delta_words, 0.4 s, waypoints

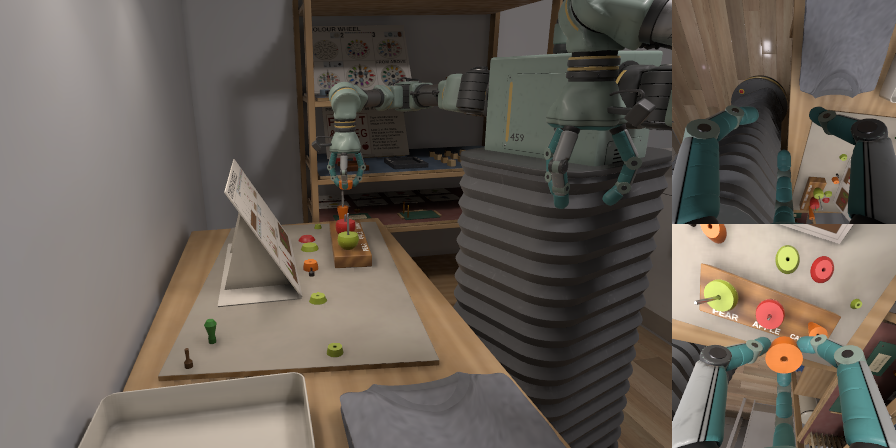R 21 304 1352, 0 100 -1, 12 1 99, 35, tips 0 -25 146, 22 13 146, -22 13 147. L 329 165 633, 0 100 0, -77 0 -64, 66, tips 0 41 146, 36 -21 146, -35 -20 146. Base. Camera 1306, -1 30 95, 100 3 0

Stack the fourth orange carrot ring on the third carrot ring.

R right 9 down 1 away 76 tipaway 0 close 15t500506498i494496498m507496497 L right 0 open 1t500500500i500500500m500500500 B500500500
